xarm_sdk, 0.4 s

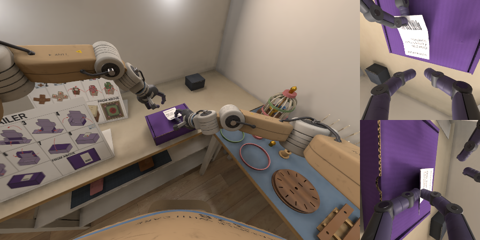R 513 16 911, 64 48 -60, 52 29 80, 0, tips 0 -6 145, 0 6 146. L 557 102 962, 42 -30 -86, -39 79 -47, 13, tips 0 15 146, 0 -14 146. Base. Head 0 49. Camera 101 1 1365, 66 0 -75, 0 -100 0
right.set_servo_cartesian([513.1, 16.4, 911.2, 126.7, -3.7, 124.3])
right.set_gripper_position(0)
right.move_thumb(0.0, -6.2, 145.4)
right.move_index(0.0, 5.6, 146.0)
left.set_servo_cartesian([556.8, 102.0, 962.0, -151.5, 12.5, -147.0])
left.set_gripper_position(85)
left.move_thumb(0.0, 14.9, 146.2)
left.move_index(0.0, -14.3, 146.5)
base.move(0.0, 0.0, 0.0)
head.move(0.0, 48.7)

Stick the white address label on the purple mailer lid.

right.set_servo_cartesian([511.2, 14.3, 904.5, 129.7, -3.9, 124.0])
right.move_thumb(0.0, 4.8, 140.4)
right.move_index(0.0, -7.4, 140.0)
left.set_servo_cartesian([582.7, 61.7, 918.8, -151.2, 13.1, -146.2])
left.set_gripper_position(87)
left.move_thumb(0.0, 15.7, 145.8)
left.move_index(0.0, -14.6, 146.6)
